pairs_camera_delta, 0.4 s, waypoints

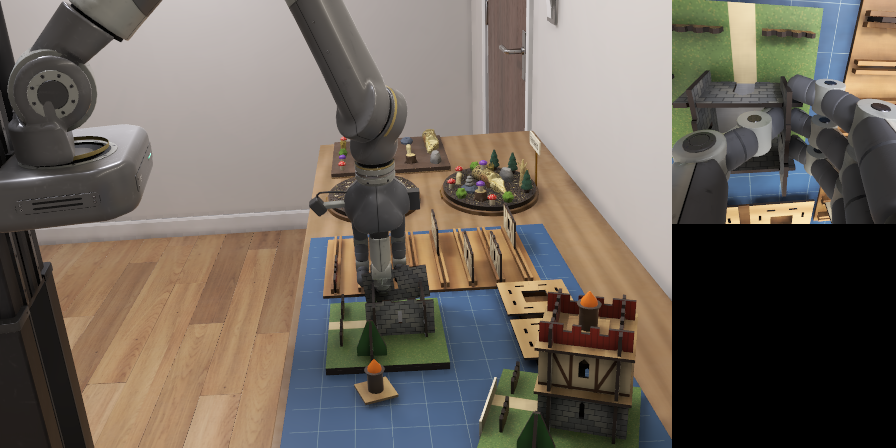R 74 84 1225, 8 88 47, 2 -48 88, 0, tips 0 -10 175, 30 11 178, 0 11 177, -30 11 178. Base. Camera 624, -8 -93 -37

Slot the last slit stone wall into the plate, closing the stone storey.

position x=+1 y=+8 z=+3 rotation rx=-0.1 ry=-0.1 rz=+0.0 thumb thumb_x=+0 thumb_y=+20 thumb_z=-10 index index_x=+0 index_y=-15 index_z=-6 middle middle_x=+0 middle_y=-9 middle_z=-4 ring ring_x=+0 ring_y=-14 ring_z=-6 | base forward=+0 left=+0 turn_left=+0.0
